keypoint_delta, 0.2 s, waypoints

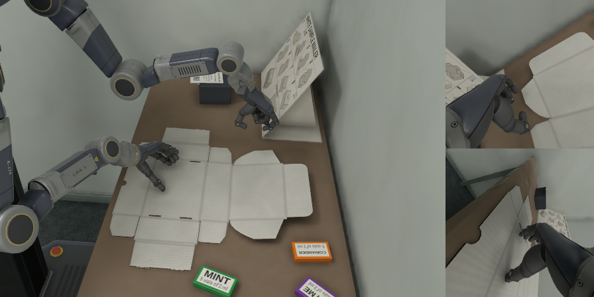R -126 879 983, 65 76 -5, 12 -4 99, 91, tips 15 -7 124, 21 99 125, 4 100 125, -12 100 122, -28 100 105. L 122 782 1073, -17 99 -2, -98 -17 -11, 29, tips 16 -17 107, 16 -77 107, 6 -44 75, -10 -40 66, -21 -39 60. Base. Camera 895, 3 62 78, 100 -4 0

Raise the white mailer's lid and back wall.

R504512497498504518496501488t522518502i501495501m500500500r500500500l500501500 L502501500504500501495499500t500500500i500500500m500500499r500500501l500500500 B500500500
